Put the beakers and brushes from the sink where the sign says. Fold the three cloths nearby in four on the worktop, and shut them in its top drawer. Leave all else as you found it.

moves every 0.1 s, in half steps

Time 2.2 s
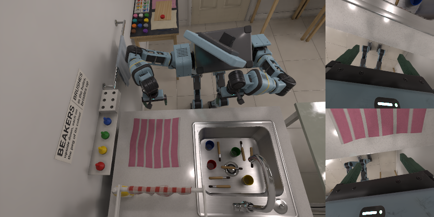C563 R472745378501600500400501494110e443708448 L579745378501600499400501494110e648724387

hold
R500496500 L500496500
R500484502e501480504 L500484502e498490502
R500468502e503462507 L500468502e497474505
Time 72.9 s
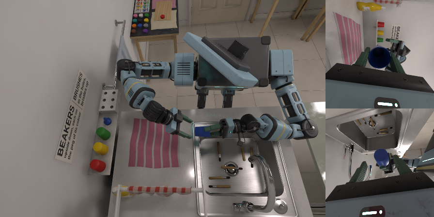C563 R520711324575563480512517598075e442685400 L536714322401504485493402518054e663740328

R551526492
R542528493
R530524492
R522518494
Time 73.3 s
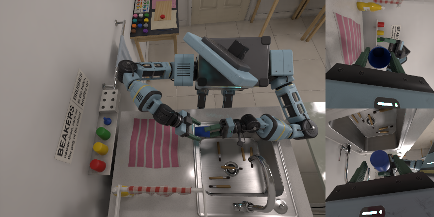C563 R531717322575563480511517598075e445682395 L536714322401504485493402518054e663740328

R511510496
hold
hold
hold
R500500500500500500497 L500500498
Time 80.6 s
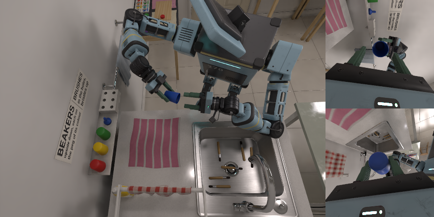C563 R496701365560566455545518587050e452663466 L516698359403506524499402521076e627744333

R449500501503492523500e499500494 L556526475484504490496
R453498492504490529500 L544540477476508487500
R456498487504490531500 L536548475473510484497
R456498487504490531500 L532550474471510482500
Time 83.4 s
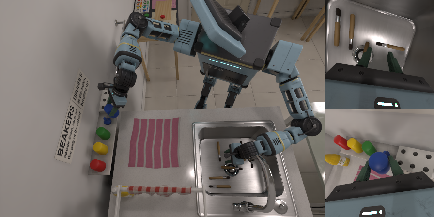C563 R418697349440574468455502590050e460653443 L573788304469595504504497600045e663732330

R438502485501494515500 L518560445492510488497e473504494
R439504481501498506500 L512554452493506492500
R451504481e491526476 L506542462497502495500
R464504484e487532483 L501530476
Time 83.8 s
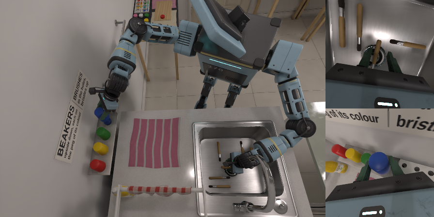C563 R407699345437571468454499589050e459657439 L575799294474597503508499600042e657734329

R479502493 L501514488
hold
L500500500498500500503
R502498500
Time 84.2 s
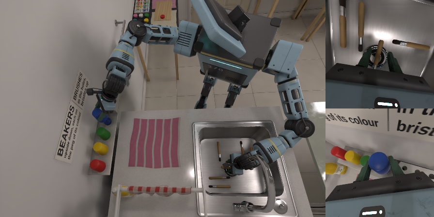C563 R405699345437571468454500589050e458659437 L575800293475597502508500600045e656734329

L500500500500500500497
hold
L500500500
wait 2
R500508502 L496506499
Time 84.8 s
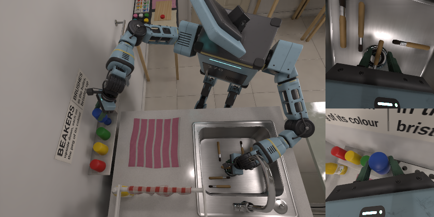C563 R405699345437571468454500589050e458659437 L575800293474597502508500600042e656734329

R497516505 L494512501500500500503
R494528507 L494518501
R494538507 L494518499500500500496
R497544503 L496516499
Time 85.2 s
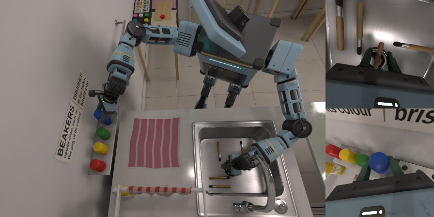C563 R404705346437571468454499589050e457661439 L574803293475597502508500600040e654736330

R498544502 L498514500
R500546500 L500510500
R500544500 L500506500
R500536500 L500504500
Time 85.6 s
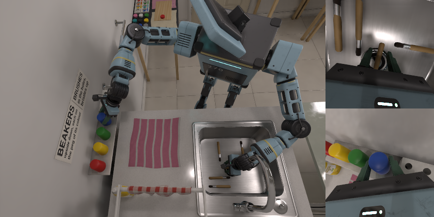C563 R404715346437571468454500589050e455664438 L574805293474597502508500600040e654737330

R500530500
R500520500
R500512500
R500510500
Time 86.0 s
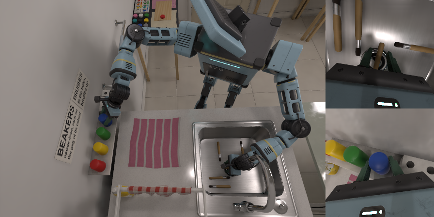C563 R404718347437570468454500589050e455665438 L574805293474597502508500600040e653737330

L500500500
R498508498500498500497
R498508498500498500497
hold
R498508498500500498500
R498508498500500498497
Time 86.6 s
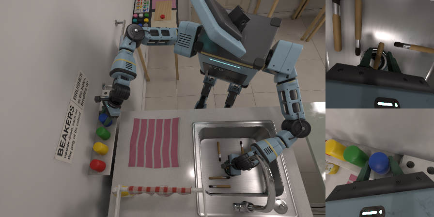C563 R404718347437570467454500589050e454666439 L574805294474597502508500600040e654737330

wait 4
L498500498
hold
hold
hold
R498504500 L498504498
R500502500 L498506500
R500500500
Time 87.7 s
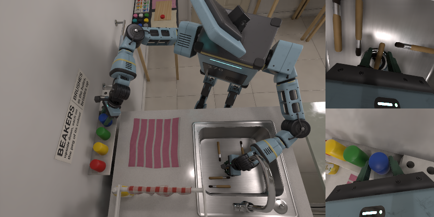C563 R404718347437570467454500589050e454665439 L574806293474597502508500600040e653737330

hold
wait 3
L502502500
hold
hold
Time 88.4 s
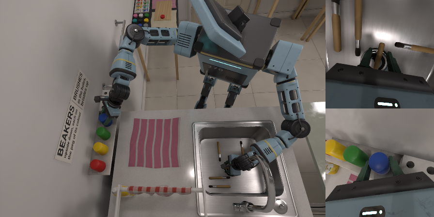C563 R404718347437571467454500589050e454665439 L574806293474597502508500600040e653737330

L500500500
hold
R500500500500500500511 L500500500500500500497
hold
L500500500500500500497
hold
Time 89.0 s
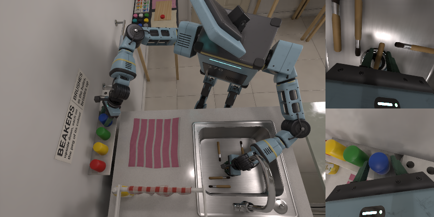C563 R404718347437571467454500589061e454665439 L574806293474597502508500600035e653737330

L500500500500500500497
hold
L500500500500500500497
hold
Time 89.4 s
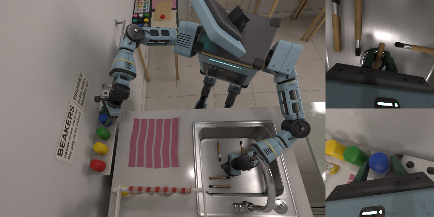C563 R404718347437571467454500589061e454665439 L574806293474597502508500600029e653737330

L500500500500500500497
hold
L500500500500500500497
hold
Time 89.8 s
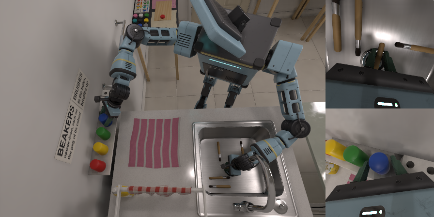C563 R404718347437571467454500589061e454665439 L574806293474597502508500600023e653737330

L500500500500500500497
hold
L500500500500500500497
hold
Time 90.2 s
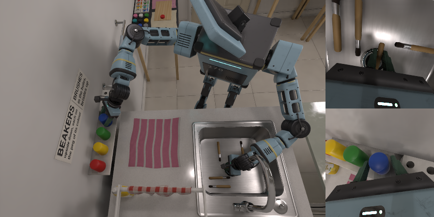C563 R404718347437571467454500589061e454665439 L574806293474597502508500600017e654737330

L500502500500500500497
hold
L500502500500500500497
hold
L500502500500500500497
L500500500500500500497
L500500500500500500497
hold
L500502500500500500497
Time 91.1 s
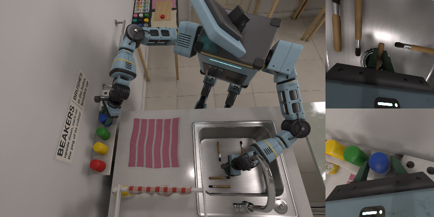C563 R404718347437571467454500589061e454665439 L574806293474597502508500600015e654737330

hold
hold
R509490504 L499484504
R520478510 L500466510502496502497
R533464519 L499450526505486505500
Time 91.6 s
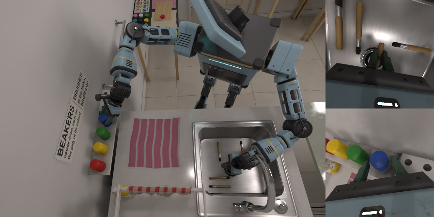C563 R407715348437570467454500589061e455664441 L574801295473596502505499600015e655736330

R543458521500500500503 L496446546510480508500
R550460517500494502500 L494448556514474509500
R557470510499486504497 L493454554516472510500
R563480501497476503497 L491460543517472508500
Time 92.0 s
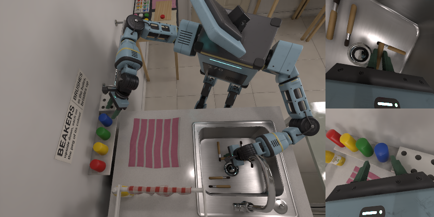C563 R419707351438569462447500585058e455659447 L572791306466594506487489598015e662735331

R569486494495470505497 L487460532519474508500e513490499
R571488493495468505500 L484460525521474508500
R573490491495468505497 L485460523521472507500
R573488491495468505500e494506527 L485462523521474507500
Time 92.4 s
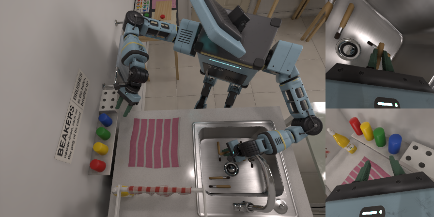C563 R432704350445565447431500572054e455659455 L570783311460591511470475592015e665733331

R573490493495468505497e493510525 L485462523521474507500
R573490493495468505500 L483460523521474508500
R573490493494468507497 L483462523521474508500
R575488493494468507500 L485462521521474507500
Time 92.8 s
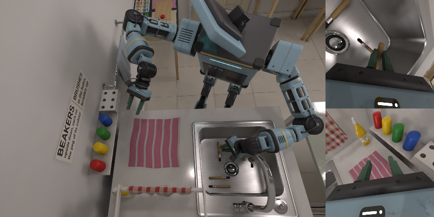C563 R448701348457560433416499554048e454660459 L566775316452586517455460580015e666733332

R575488493495466505497 L485462521521472507500
R573490493495466505500 L483460521521472507500
R571492495495468505500 L483462521521474507500
R568496498495468505500 L484462519519474508500
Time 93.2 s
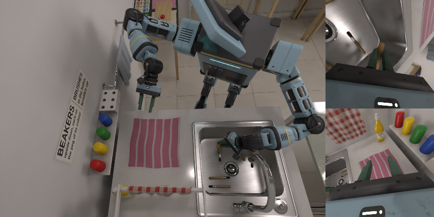C563 R466699347474555420404497529045e453660462 L562765321443580519442444559015e667732332

R567500502495468505500 L483462521521474507500
R565502503495468505500 L482462519523476505500
R563502503493468505500 L479462514526480503500
R563504503493466505500 L479464510528482504500
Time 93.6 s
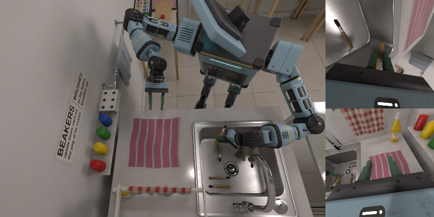C563 R480699348492550414400493506045e453662464 L558757325437574523436433538015e667732332

R563504503495466505500e495512503 L478464510528482502500
R562504505494468507500e496510499 L478466510529482500500
R564504505494468507500e499504496 L476464509528482502500
R564504505495468505500e499500496 L478462508528480502500
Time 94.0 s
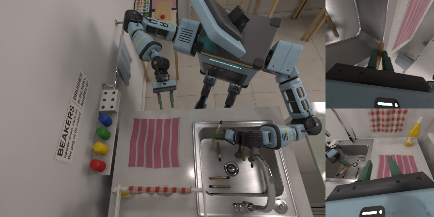C563 R492700348508547412402488485045e452664464 L554750327433568528433427516015e663732330

R564504505495468505500 L478464508530480502500
R564504507495468505500 L476464507530482502500
R560504507495468505500 L476466507529482500500
R548502506495474505500 L478464508529482500500e489492494
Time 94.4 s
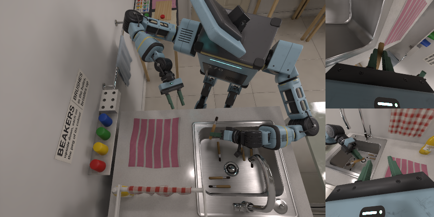C563 R507700350529544415410483461045e452662462 L548741329427560533433427487015e660732329

R534502503497482503500 L478464508528482502500
R520502502500490502500 L478462508528482502500
L476464507528482502500
L474464509530482502500
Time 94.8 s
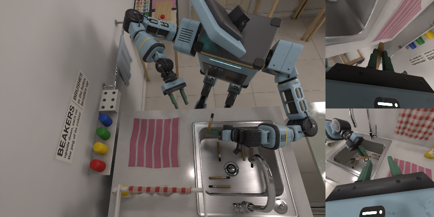C563 R511700350534544416413481455045e453661461 L544733330422552535438431463015e658731328

L471464512531484500500
L462462514531486498500
L453462519531488498500
L448462522531490496500
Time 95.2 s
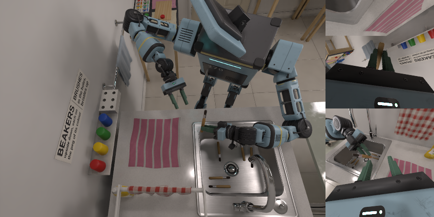C563 R510700350533544416413481455045e453661461 L535725334419543539442443442015e651731327

L448464522533492497500
L448462522533492497500
L448464522533490497500
L448460522533490497500
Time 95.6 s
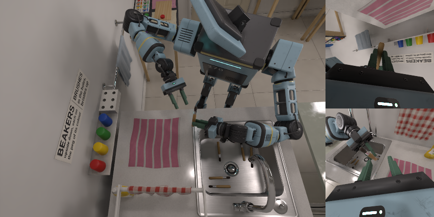C563 R510700350533544416413481455045e453661461 L524717338417535543445462426015e640730326

L451464520531490496500
L459470518525492499500
L471478512518494500500e476492497
L485488505
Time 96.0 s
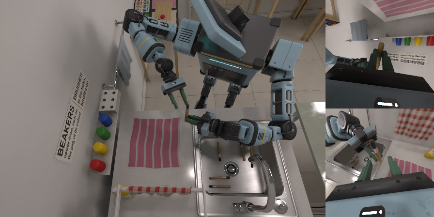C563 R510701350533544416413481455045e453661461 L516711342415529545448476418015e632729325

hold
L500500500500500500500
hold
hold
hold
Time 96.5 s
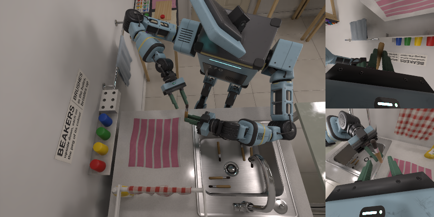C563 R510700350534543416413481455045e453661461 L515711342415529545448476418015e632729325

R506510489
R516520475
R520522461
R522516456
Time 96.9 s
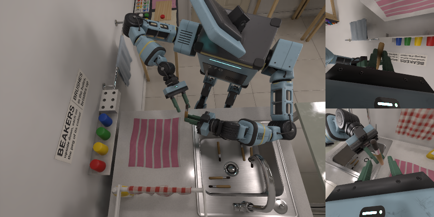C563 R513704346533544416413481455045e453663454 L515711342415529545448476418015e632729325

R520508463
R516502475
R509500488
hold
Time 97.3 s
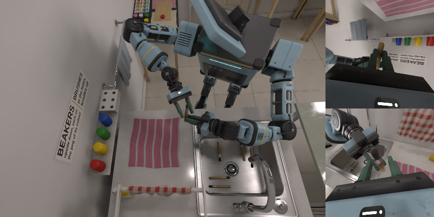C563 R516705340533544416413481455045e454663446 L515711342415529545448476418015e632729325

hold
hold
R500498500500498500497
hold
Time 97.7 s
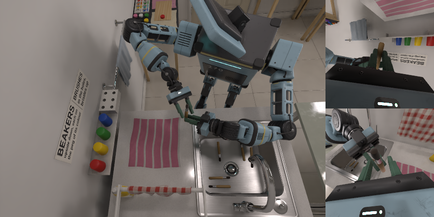C563 R517705340534544417413481455044e454663446 L515711342415529545448476418015e632729325

hold
R500502500500500500497
hold
R500500500500500500497
